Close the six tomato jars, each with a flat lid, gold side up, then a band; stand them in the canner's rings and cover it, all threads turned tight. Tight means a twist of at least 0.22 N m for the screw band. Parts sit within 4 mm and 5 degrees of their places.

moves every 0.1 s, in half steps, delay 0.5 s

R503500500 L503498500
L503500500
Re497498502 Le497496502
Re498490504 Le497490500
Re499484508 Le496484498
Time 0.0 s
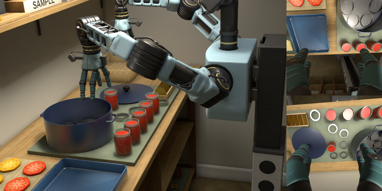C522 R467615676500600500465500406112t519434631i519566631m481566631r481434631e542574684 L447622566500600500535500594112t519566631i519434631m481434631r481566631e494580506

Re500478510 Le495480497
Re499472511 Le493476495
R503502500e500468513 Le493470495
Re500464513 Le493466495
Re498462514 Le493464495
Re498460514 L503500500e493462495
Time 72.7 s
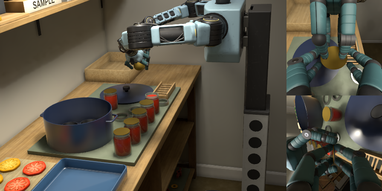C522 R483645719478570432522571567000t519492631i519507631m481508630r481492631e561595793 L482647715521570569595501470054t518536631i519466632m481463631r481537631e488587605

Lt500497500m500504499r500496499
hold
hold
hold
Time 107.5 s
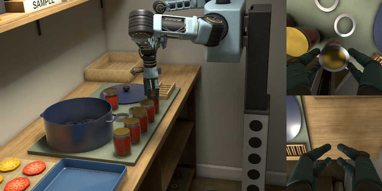C522 R513646798500600500531500595012t519486631i519514631m481514631r481486631e589588800 L495668670500600500473500596062t520538630i519460631m481460631r481538631e490575604

L500498497500362500500
L500498497500362500500t499501500
L502500499500362500500t499501501e499500506
L502502499500362500500
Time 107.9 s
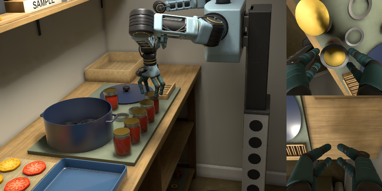C522 R513646798500600500531500595012t519486631i519514631m481514631r481486631e589588800 L495667670500600500414500552063t520539630i519460631m481460631r481539631e490574603

L503504498500364500500
L500504497500364500500e498502501
L500506497500362500500
L500510497500362500500
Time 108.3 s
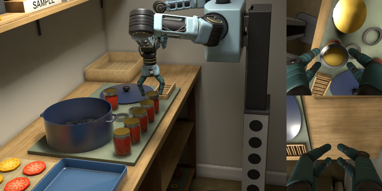C522 R513646798500600500531500595012t519486631i519514631m481514631r481486631e589588800 L495666670500600500403500476064t519540630i519460631m481460631r481539630e490574603

L503514498500370500500e497508505
L503512498500406500500e497508502
Le498502501
L500502497501480502500
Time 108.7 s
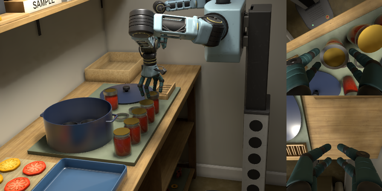C522 R513646798500600500531500595012t519486631i519514631m481514631r481486631e589588800 L495667670500600499447499415064t519540631i519460631m481460631r481539630e490574604

hold
hold
L503500498
hold
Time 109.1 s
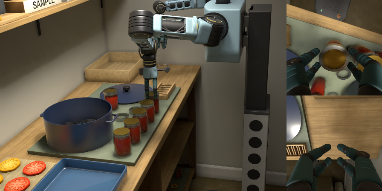C522 R513646798500600500531500595012t519486631i519514631m481514631r481486631e589588800 L495669670500600499503499400064t519540631i519460631m481460631r481539630e489576604

hold
Lt500488500i500512500m500512500r500489500
Lt500491499i500514499m500514499r500486499
Lt500497500i500504500m500504500r500495500
Lt500491498i500515498m500515498r500485498
Lt500477494i500535490m500535490r500465490
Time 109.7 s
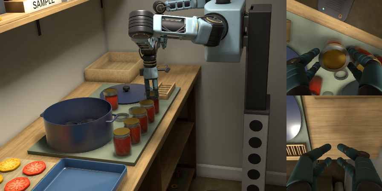C522 R513646798500600500531500595012t519486631i519514631m481514631r481486631e589588800 L495669670499600499506499400064t519540631i519460631m481460631r481539630e489575604

Lt500465488i500551477m500551477r500449477
Lt500465487i500552475m500552475r500448475
Lr500449475
L500500497499524498500
L500506497499570498500
L502510499499612498500e497502510
L503514498500638500500e497502510
L503518498500648500500e497514502
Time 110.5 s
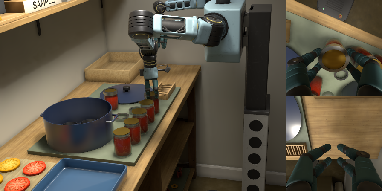C522 R513647798500600500531500595012t519486631i519514631m481514631r481486631e589588800 L495669670499600500505500400052t520533630i519465631m481465631r481534631e489575604

L503522498499650498500e496528501
L503522498499650498500
L503522498497650500500
L503522498497650500500
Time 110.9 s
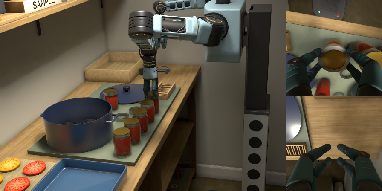C522 R513646798500600500531500595012t519486631i519514631m481514631r481486631e589588800 L495669670499600500467500406052t520533630i519465631m481465631r481534631e489575604

L503522498498652501500e497504515
L502522496498652501500e497500512
L502522496500650500500e497500512
L502520496498650501500e497502512
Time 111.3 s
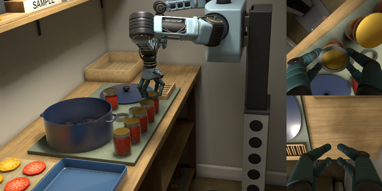C522 R513646798500600500531500595012t519486631i519514631m481514631r481486631e589588800 L495670670499600501408500461052t520533630i519465631m481465631r481534631e489578603

L502520496500650500500e497504510
L503520495500626500500
L501520494500582500500
hold
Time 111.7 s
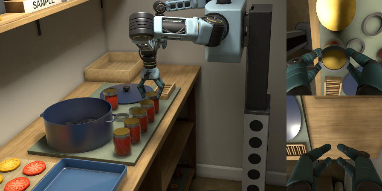C522 R513646798500600500531500595012t519486631i519514631m481514631r481486631e589588800 L495670670500600501415499553052t520533630i519465631m481465631r481534631e489577604

hold
hold
hold
L498508494t498474492i500541484m500540485r500459484
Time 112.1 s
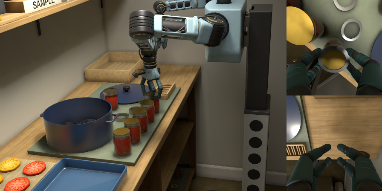C522 R513647798500600500531500595012t519486631i519514631m481514631r481486631e589588800 L495670670500600500466500594052t521533630i519465631m481465630r481534631e489576604

L498498494500500500500t499491499i500515498m500515498r500485498
L499496496t500501500i500499500m500499500r500501500
L499496496t501503500i500497500m500497500r500503500
Lt501504500i500496500m500496500r500505500
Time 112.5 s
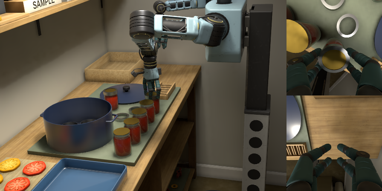C522 R513646798500600500531500595012t519486631i519514631m481514631r481486631e589588800 L495670670500600500474500597052t521533630i519465631m481465630r481534631e489576604

L502492496501500502500t500503500
L500462497501496502500m500498500
L498430497501488502500t500502500i500499500m500499500
L484408492500456500500t499502501e519460469
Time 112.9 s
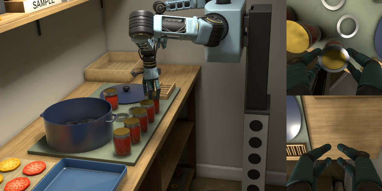C522 R513647798500600500531500595012t519486631i519514631m481514631r481486631e589588800 L495670670501600500474500597057t521536630i519462631m481462631r481537631e489576604

L469410486500420500500e522458470
L455438482500386500500t498501501e517470476
L447470481500368500500e510484484
L444496481499360498500e504496492
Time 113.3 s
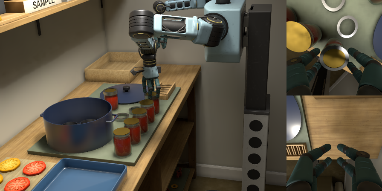C522 R513646798500600500531500595012t519486631i519514631m481514631r481486631e590588800 L495665670500600501472499596062t521538630i519460631m481460631r481540631e490574602

L443506479499358498500
L443508479500358500500e497522490
L443508479500356500500e497522490
L444508478498356501500e497518492
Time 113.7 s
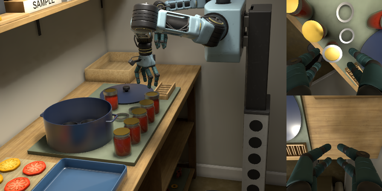C522 R513646798500600500531500595012t519486631i519514631m481514631r481486631e589588800 L488653668499600501427499568064t519540631i519460631m481460631r481540631e494568597

L443508479500356500500e497512500
L443508479498358501500e496518495
L443508479500358500500
L443508479500358500500
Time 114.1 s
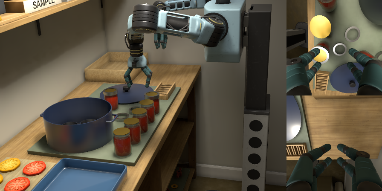C522 R513646798500600500531500595012t519486631i519514631m481514631r481486631e589588800 L479654665500600500400500495064t519540631i519460631m481460631r481540631e494570595

L445510479500360500500
L452508482498378501500e495506509
L463506486500402503500e496498511
L477502490500438503500
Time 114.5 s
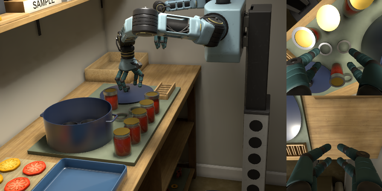C522 R513646798500600500531500595012t519486631i519514631m481514631r481486631e590588800 L468656661501600500443500418064t519540631i519460631m481460631r481540631e493573595

L489500493501468502500
hold
hold
L502500499
